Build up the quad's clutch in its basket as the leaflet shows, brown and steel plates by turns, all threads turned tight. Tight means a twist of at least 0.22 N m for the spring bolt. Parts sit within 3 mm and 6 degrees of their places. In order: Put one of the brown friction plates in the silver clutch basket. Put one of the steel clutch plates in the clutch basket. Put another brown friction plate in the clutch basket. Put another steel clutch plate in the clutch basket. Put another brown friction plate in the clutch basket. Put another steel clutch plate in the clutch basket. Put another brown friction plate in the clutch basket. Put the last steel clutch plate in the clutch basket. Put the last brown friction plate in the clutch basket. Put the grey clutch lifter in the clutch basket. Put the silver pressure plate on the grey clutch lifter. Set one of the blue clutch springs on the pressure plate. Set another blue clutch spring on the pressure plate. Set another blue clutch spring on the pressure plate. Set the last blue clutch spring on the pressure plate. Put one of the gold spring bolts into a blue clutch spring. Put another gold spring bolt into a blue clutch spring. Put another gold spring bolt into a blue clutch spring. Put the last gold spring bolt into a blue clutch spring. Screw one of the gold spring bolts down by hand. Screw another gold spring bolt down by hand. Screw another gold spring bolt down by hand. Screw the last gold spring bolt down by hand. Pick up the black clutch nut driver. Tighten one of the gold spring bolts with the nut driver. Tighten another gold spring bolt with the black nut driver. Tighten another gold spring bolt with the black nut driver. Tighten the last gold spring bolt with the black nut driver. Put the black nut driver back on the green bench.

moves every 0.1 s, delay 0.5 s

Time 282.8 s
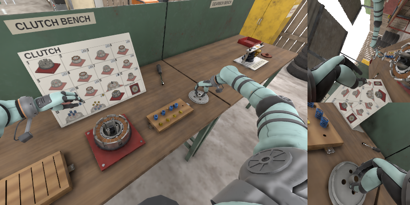C546 R577634401500600500423500564020t512521605i520553605m505553605e598574317 L436591335542570558429565473004t513473605i513448606m506463562e396598237 E471541

R499472498t503514496i497490497m499495498
R498466497t503515496i497489497m500494498
R495462495t504517494i497488496m500494497
R490462492500501500500t503519494i497487496m500493497
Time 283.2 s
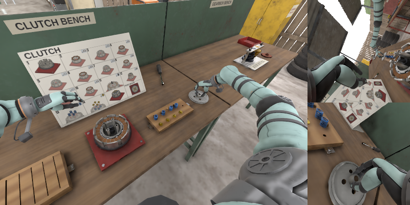C546 R577633401500600500423500564017t511523604i521552606m506553605e598574317 L436591335542570558429565473004t513473605i513448606m506463562e396598237 E471541

R483465487501502500500t503520493i497486495
R476469483501502500500
R470475479500502501500
R467480476499502501500
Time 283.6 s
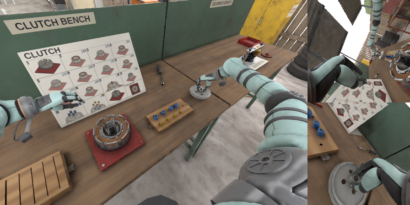C546 R576622401501600500423500564017t512523604i521553606m505553605e601569316 L436591335542570558429565473004t513473605i513448606m506463562e396598237 E471541

R465484475499502501500e504479496
R464487475500502501500
R464488475
R464489475500502500500
